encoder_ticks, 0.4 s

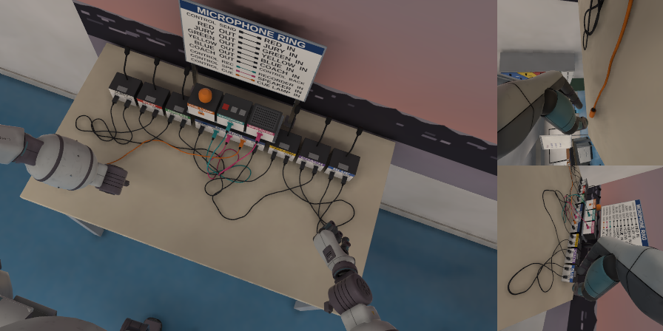R joints 123 94 -135 127 31 -23 -8, 561 -440 216, 62 -35 -70, 49 87 0, 11, tips 21 35 153, 23 80 155, 9 54 92. L joints 101 44 -143 107 -130 105 -74, 468 487 44, -51 64 -57, -73 -68 -10, 11, tips 21 -36 153, 23 -81 155, 9 -54 92. Torso joints 547. Base. Camera 218 -181 1477, 34 5 -94, 34 -94 7
3451,3118,507,3495,2398,1782,1959,11,21,35,153,23,80,155,9,54,92,3193,2549,424,3265,574,3245,1206,11,21,-36,153,23,-81,155,9,-54,92,547,0,0,2048

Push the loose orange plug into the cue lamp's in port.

3450,3118,505,3494,2396,1783,1961,11,21,36,153,23,80,155,9,54,92,3186,2550,422,3266,562,3241,1207,12,21,-36,153,23,-80,155,9,-54,93,547,0,0,2048
